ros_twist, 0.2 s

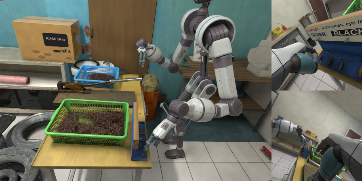R 461 -29 246, 2 57 -82, 16 81 57, 86, tips 22 4 153, 30 111 155, 6 111 155. L 429 656 50, 12 2 -99, -64 -76 -9, 0, tips 45 -96 117, 40 -136 150, 7 -50 80. Base. Camera 634 1310 816, -8 -85 -53, -100 5 8

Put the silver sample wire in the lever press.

right_twist: {linear: {x: 0.000, y: 0.000, z: 0.000}, angular: {x: 0.00, y: 0.00, z: 0.00}}
right_gripper: {position: 0.087}
right_thumb: {thumb_x: 0.000, thumb_y: 0.000, thumb_z: 0.000}
right_index: {index_x: 0.000, index_y: 0.000, index_z: 0.000}
right_middle: {middle_x: 0.000, middle_y: 0.000, middle_z: 0.000}
left_twist: {linear: {x: 0.025, y: -0.003, z: -0.004}, angular: {x: -0.03, y: -0.01, z: 0.11}}
left_gripper: {position: 0.000}
left_thumb: {thumb_x: 0.000, thumb_y: 0.000, thumb_z: 0.000}
left_index: {index_x: 0.000, index_y: 0.000, index_z: 0.000}
left_middle: {middle_x: 0.000, middle_y: 0.000, middle_z: 0.000}
cmd_vel: {linear: {x: 0.000, y: 0.000}, angular: {z: 0.00}}
